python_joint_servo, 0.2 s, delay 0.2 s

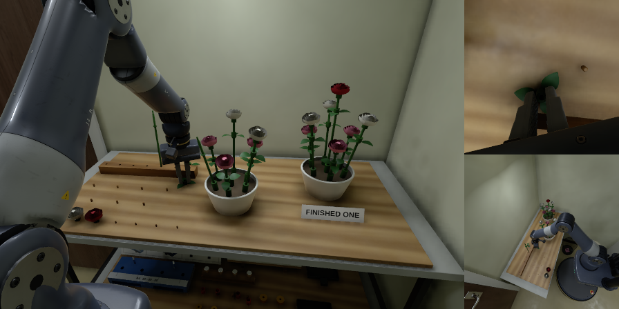R joints 11 53 78 0 49 -26, 559 -92 34, 0 0 -100, -26 97 0, 13. Torso joints 523. Base. Camera -108 -255 477, 88 1 -48, -1 -100 -4
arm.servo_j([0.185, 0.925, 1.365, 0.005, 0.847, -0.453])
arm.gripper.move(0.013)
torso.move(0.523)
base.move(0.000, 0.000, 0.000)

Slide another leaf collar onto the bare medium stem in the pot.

arm.servo_j([0.193, 0.804, 1.410, -0.017, 0.914, -0.376])
arm.gripper.move(0.009)
